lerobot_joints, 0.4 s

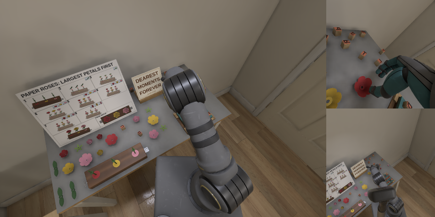R joints -36 47 -26 98 -38 20 100, 569 63 61, 8 7 -99, 73 -69 1, 32, tips 13 17 104, 21 61 106, 6 61 106. Torso joints 579. Base. Head 1 57. Camera 10 160 738, 54 1 -84, 1 -100 0
{"j1.pos": -36.4, "j2.pos": 46.9, "j3.pos": -26.1, "j4.pos": 98.0, "j5.pos": -37.7, "j6.pos": 20.2, "j7.pos": 100.4, "grip.pos": 39, "thumb_x.pos": 12.6, "thumb_y.pos": 17.1, "thumb_z.pos": 104.5, "index_x.pos": 20.6, "index_y.pos": 61.2, "index_z.pos": 105.7, "middle_x.pos": 5.6, "middle_y.pos": 61.5, "middle_z.pos": 105.6, "t1.pos": 579.2, "forward.pos": 0.0, "left.pos": 0.0, "turn_left.pos": 0.0, "pan.pos": 0.8, "tilt.pos": 57.2}

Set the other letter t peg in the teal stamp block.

{"j1.pos": -18.1, "j2.pos": 60.4, "j3.pos": -10.3, "j4.pos": 68.8, "j5.pos": -35.0, "j6.pos": 26.9, "j7.pos": 76.7, "grip.pos": 40, "thumb_x.pos": 12.5, "thumb_y.pos": 16.5, "thumb_z.pos": 104.5, "index_x.pos": 20.5, "index_y.pos": 61.2, "index_z.pos": 105.7, "middle_x.pos": 5.5, "middle_y.pos": 61.6, "middle_z.pos": 105.6, "t1.pos": 579.3, "forward.pos": 0.0, "left.pos": 0.0, "turn_left.pos": 0.0, "pan.pos": 0.8, "tilt.pos": 57.2}
